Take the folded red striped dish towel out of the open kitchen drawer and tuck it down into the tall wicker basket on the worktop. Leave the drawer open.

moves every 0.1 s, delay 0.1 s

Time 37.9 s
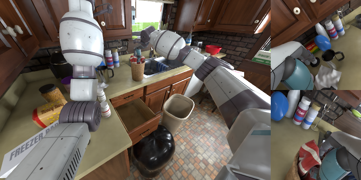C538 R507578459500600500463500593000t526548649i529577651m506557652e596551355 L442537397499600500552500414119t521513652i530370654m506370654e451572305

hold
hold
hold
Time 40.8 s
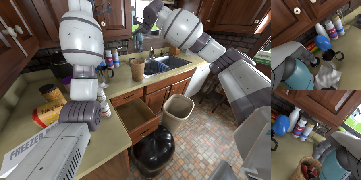C538 R506545434496599513464487592055t521520653i530595654m506595655e608542351 L442537397499600500552500414119t521513652i530370654m506370654e451572305

R500499493
hold
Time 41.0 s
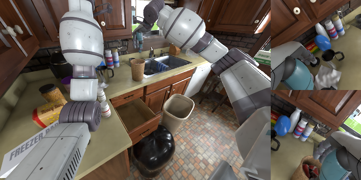C538 R506544432496599513464486592055t521520653i530595654m506595655e610541350 L442537397499600500552500414119t521513652i530370654m506370654e451572305

hold
hold
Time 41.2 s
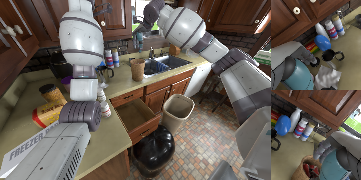C538 R506544431496599512464487592055t521520653i530595654m506595655e610541350 L442537397499600500552500414119t521513652i530370654m506370654e451572305

hold
hold
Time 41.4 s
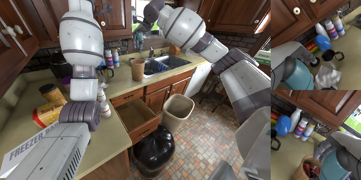C538 R506544431496599512464487592055t521520653i530595654m506595655e610541350 L442537397499600500552500414119t521513652i530370654m506370654e451572305

hold
hold
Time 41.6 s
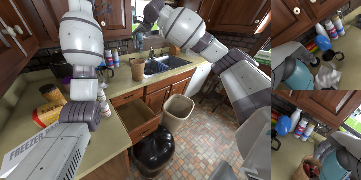C538 R506544431496599512464487592055t521520653i530595654m506595655e610541350 L442537397499600500552500414119t521513652i530370654m506370654e451572305

hold
hold
